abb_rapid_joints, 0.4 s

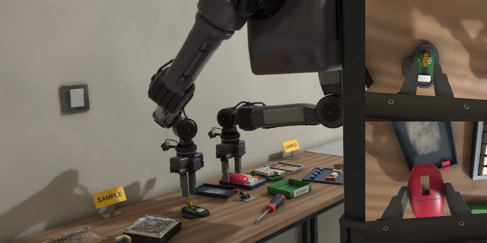R joints -10 0 1 98 -3 -89 8, 401 -229 78, 0 0 -100, -10 -99 0, 57. L joints 46 -2 -69 49 -70 -46 118, 454 -45 67, 0 0 -100, -10 -99 0, 22. Torso joints 916. Base. Camera -311 905 459, 62 -77 -13, -78 -62 -7
T_ROB_R: MoveAbsJ [-9.7,0.0,1.1,98.4,-3.2,-88.7,7.9], vmax, fine, tool0;
T_ROB_R: g_MoveTo 56.9;
T_ROB_L: MoveAbsJ [45.8,-2.2,-68.7,49.1,-69.8,-45.8,118.2], vmax, fine, tool0;
T_ROB_L: g_MoveTo 22.0;
Set_torso [915.7];
Set_base [0.0,0.0,0.0];

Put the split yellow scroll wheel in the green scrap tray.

T_ROB_R: g_MoveTo 51.0;
T_ROB_L: MoveAbsJ [45.1,-2.9,-70.3,45.6,-64.9,-44.0,113.9], vmax, fine, tool0;
Set_base [-0.1,0.0,0.0];
